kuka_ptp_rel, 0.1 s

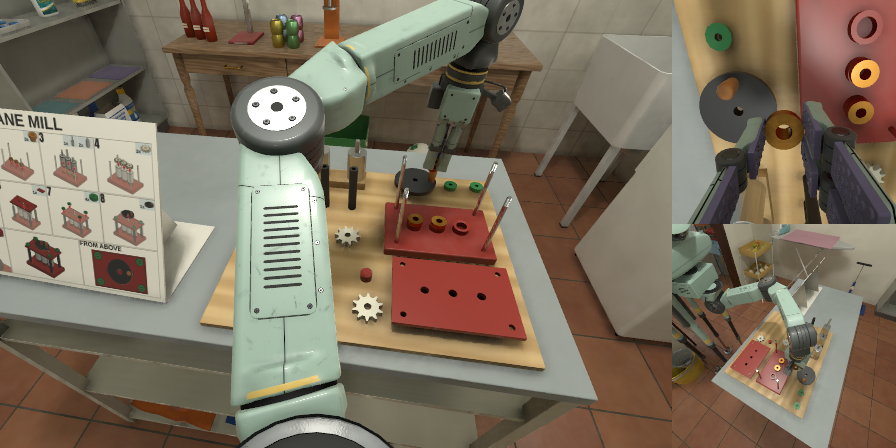R joints -5 112 87 69 74 103 46, 739 -302 144, 3 7 -100, -93 37 0, 27. Torso joints 580. Base. Head -10 45. Camera 237 -13 493, 70 -12 -70, -17 -99 0

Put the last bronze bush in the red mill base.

PTP_REL {A1 0.07, A2 0.12, A3 -0.07, A4 3.60, A5 -0.59, A6 -0.65, A7 -4.78}
GRIP(18.3)
